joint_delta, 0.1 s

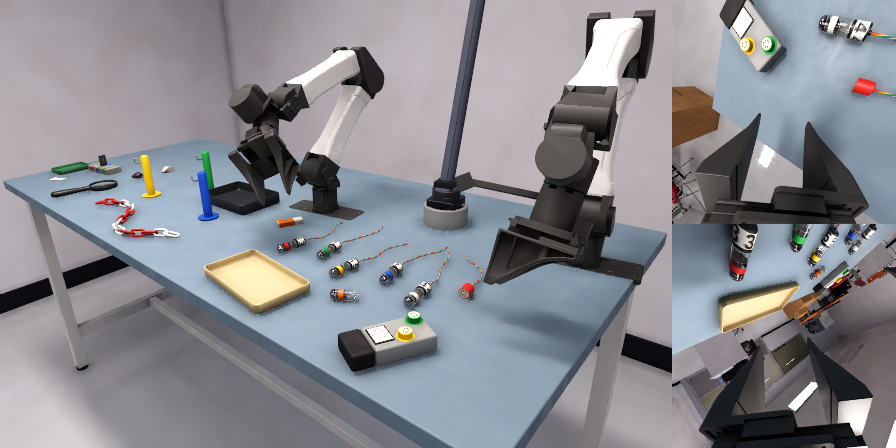R joints -12 -40 149 19 47 -2, 310 -236 925, 71 54 -45, -39 83 39, 58. L joints 1 -15 133 36 82 93, 361 227 889, 44 -15 -89, -90 -4 -44, 58. Camera 987 403 1229, -75 -54 -37, -57 82 -5

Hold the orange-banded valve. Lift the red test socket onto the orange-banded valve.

R596638417501532602498 L551460504540541433498
